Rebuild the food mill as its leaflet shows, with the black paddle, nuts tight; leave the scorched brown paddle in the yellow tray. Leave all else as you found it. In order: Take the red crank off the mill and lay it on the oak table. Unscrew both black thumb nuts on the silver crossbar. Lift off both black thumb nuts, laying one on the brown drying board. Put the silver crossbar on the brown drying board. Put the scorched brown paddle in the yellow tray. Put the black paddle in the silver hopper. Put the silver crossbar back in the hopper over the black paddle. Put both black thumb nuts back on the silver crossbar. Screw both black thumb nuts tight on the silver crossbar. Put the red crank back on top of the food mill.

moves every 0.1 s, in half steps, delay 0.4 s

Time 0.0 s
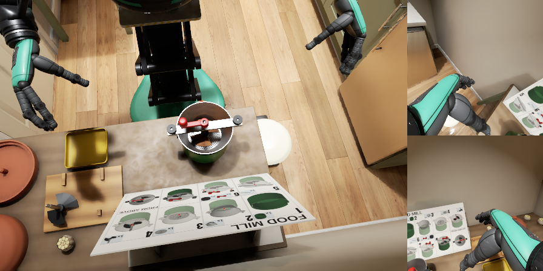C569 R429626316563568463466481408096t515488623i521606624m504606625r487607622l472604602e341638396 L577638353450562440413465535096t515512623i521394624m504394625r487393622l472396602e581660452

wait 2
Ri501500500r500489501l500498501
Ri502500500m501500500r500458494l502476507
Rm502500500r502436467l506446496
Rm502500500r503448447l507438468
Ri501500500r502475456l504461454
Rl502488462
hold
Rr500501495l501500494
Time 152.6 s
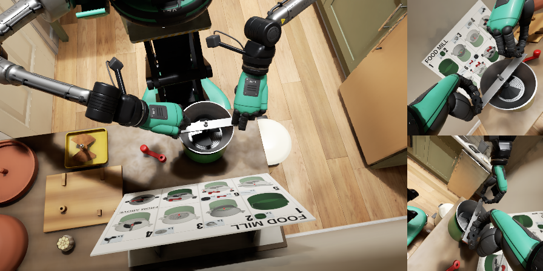C569 R479663318502600502599498516017t515531624i524563625m506562625r490543556l478542551e378618344 L523661324499600497514503599016t515469624i523438625m505436624r490457556l478458551e591604405

R500506500 L500512502
R500506500 L500510500
Lt500483494i499505499
L500500500
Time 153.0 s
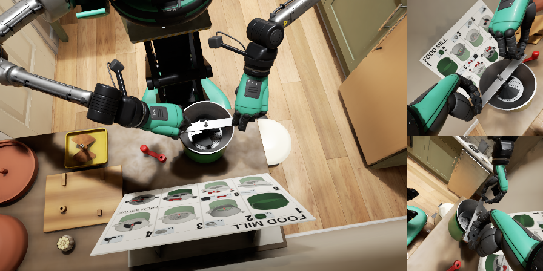C569 R479664318502600502599498516017t515531624i524563625m506562625r490543556l478542551e378618344 L523662324496600499514502599016t515469624i523438625m505436624r490457556l478458551e592605405

Rt503519494
hold
hold
hold
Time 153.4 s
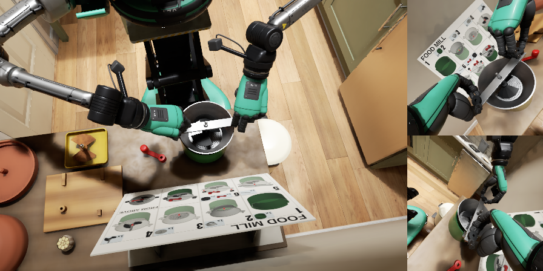C569 R479665318502600502599498516017t515531624i524563625m506562625r490543556l478542551e378619344 L523663324496600499514502599017t515468624i523437625m505436624r490457556l478458551e592606405

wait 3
R500500502500520500500 L500500500500518500500
R498502502500542500500e482480517 L500500500500540500500
R498500502500562500500 L500500502500562500500
R498500502500574500500 L500500500502574500500
R500500502500582498500 L502500498502582500500
R500500500500584498500 L500500498500584500500
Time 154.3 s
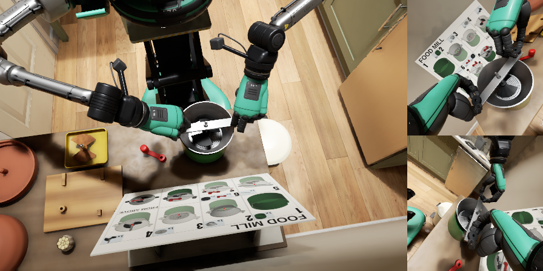C569 R479665318502600502600498502017t516531624i524563625m506562625r490543556l478542551e376617345 L523663324497600499528502596017t515468624i523437625m505436624r490457556l478458551e592607406

R500500502500586500500 L500500498500588502500e490522463
R500500502500590500500 L500502500502592502500
R500502502500600500500e557464471 L500502500502600500500e470514432
R500502500500610500500 L500502498500608500500
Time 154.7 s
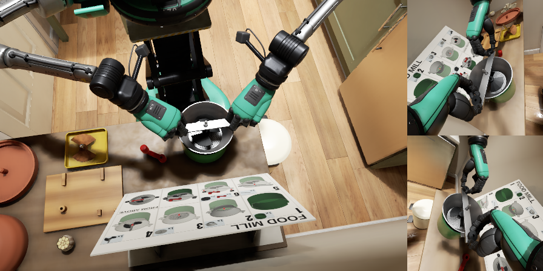C569 R479665318503600501585498448017t516531624i524563625m506563625r490543556l478542551e373612348 L524663324497600502575501567017t515469624i523437625m505436624r490457556l478458551e593612405

R500500500500616502500e605460457 L500502498500616500500e442510410
R500500500500616502500 L500502498502616500500
R500500500500612502500e615478468 L498500500502612498500e426502416
R502500502500604502500e604476482 L498500500502604498500
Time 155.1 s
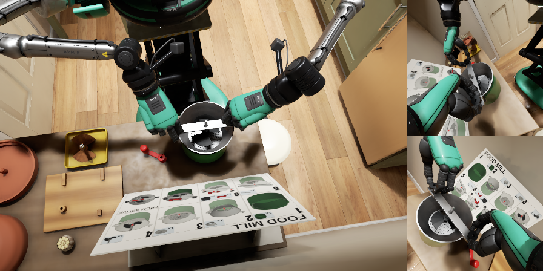C569 R479665318503600499531498405017t516531624i524563625m506562625r490543556l478542551e384606343 L524663324498600503600502502017t515469624i523438625m505436624r490457556l478458551e587615392

R502500502500582502500e586464498 L498500500501582496500
R500500502500558502500e559460509 L498500500501558496500
R500498502500530500500t501519494 L498500500500532498500
R500500502502512500500 L500500500500512498500
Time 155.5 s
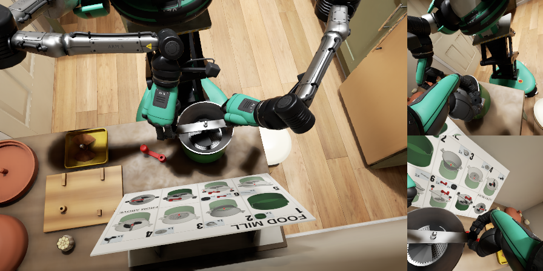C569 R479665318502600497454498411017t516531624i524563625m506562625r490543556l478542551e406600337 L524663323500600503571503430017t515469624i523437625m505436624r490457556l478458551e574616375

R500500500502502500500 L500500500
hold
Rt501514496i499492498m500494498 Lt498487496i500504499m500508497
Rt500505498i500497499m500498499e503490505 Lt499496499i500501500m500503499
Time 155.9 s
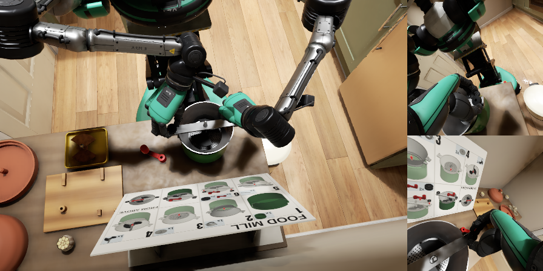C569 R479665318501600497432498427017t515531624i524563625m506562625r490543556l478542551e414595338 L524663323501600504550503413017t516469624i523437625m505437624r490457556l478458551e568616371

Rt500499500i500501500m500501500 L500500502498498500500t500501500i500499500m500499500
R500500500502500500500t500499500m500501500e505484507 L500500502498498502500t500501500i500498500m500499500
R502500500502496500500t500498500i499502500m500502500e502482509 L502500502498494502500t500501500i500498500m500498500
R502498500502480500500t500498500i500502500m500502500e490486508 L502500502498480502500t500502500i500497500m500498500
